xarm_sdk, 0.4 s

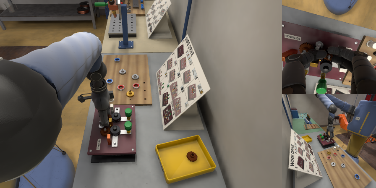R 590 -190 66, 0 0 -100, 9 100 0, 7, tips 0 -18 159, 15 6 156, -15 18 160. Base. Camera 590 -725 730, 21 67 -71, 96 -29 1
arm.set_servo_cartesian([589.7, -190.2, 66.4, 179.9, -0.2, 175.0])
arm.set_gripper_position(42)
arm.move_thumb(0.0, -18.1, 158.6)
arm.move_index(15.2, 5.5, 155.8)
arm.move_middle(-15.2, 18.3, 160.2)
base.move(0.0, 0.0, 0.0)

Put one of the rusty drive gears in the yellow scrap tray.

arm.set_servo_cartesian([590.7, -188.8, 71.7, 180.0, -0.3, 175.0])
arm.set_gripper_position(0)
arm.move_thumb(0.0, -12.1, 154.6)
arm.move_index(15.2, 9.7, 157.5)
arm.move_middle(-15.2, 9.2, 157.2)
base.move(0.0, 0.1, 0.0)
